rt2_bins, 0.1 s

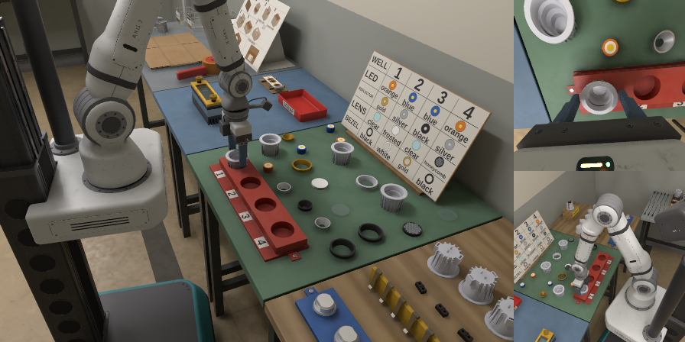R 377 105 63, 1 0 -100, 18 -98 0, 74. Base. Camera 208 -900 727, 18 80 -58, 98 -22 1

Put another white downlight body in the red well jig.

0 129 128 133 128 128 128 74 128 128 128
